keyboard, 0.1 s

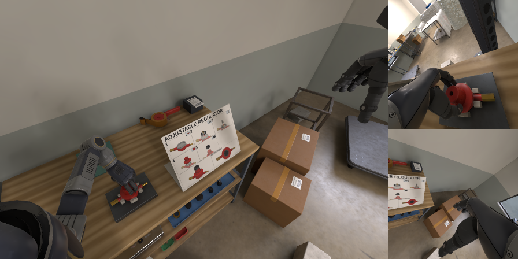R 344 203 301, 0 100 0, 21 0 98, 96, tips 15 -12 123, 21 106 124, 4 106 125, -13 107 122, -28 104 102. L -301 692 338, 0 100 -1, -88 0 47, 48, tips 15 -15 124, 24 -78 125, 6 -78 125, -10 -40 63, -22 -39 57. Base. Head 12 44. Camera 780, 0 70 72, 100 0 0

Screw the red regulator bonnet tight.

L> d1 q11 little 1 0 1
